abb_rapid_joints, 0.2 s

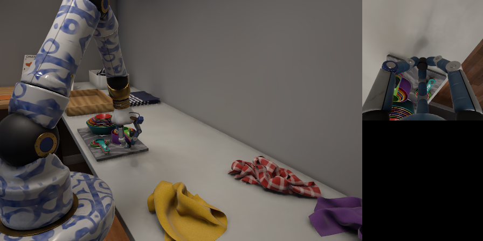R joints -33 30 18 112 -24 36 -103, 380 317 90, 13 1 -99, -98 17 -12, 16, tips 0 -16 146, 14 8 146, -14 7 147. Torso joints 578. Base. Camera 66 -555 503, 50 80 -33, 85 -52 4
MoveAbsJ [-33.2,29.7,17.6,112.1,-23.6,36.3,-103.2], vmax, fine, tool0;
g_MoveTo 16.0;
Set_thumb [0.0,-16.5,146.2];
Set_index [13.8,8.3,145.9];
Set_middle [-13.6,7.3,146.5];
Set_torso [578.3];
Set_base [0.0,0.0,0.0];

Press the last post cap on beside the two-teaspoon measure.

MoveAbsJ [-39.2,31.4,19.1,109.6,-25.6,37.3,-100.4], vmax, fine, tool0;
g_MoveTo 0.7;
Set_thumb [0.0,-1.2,139.0];
Set_index [-3.2,-1.5,135.8];
Set_middle [5.5,-5.4,134.5];
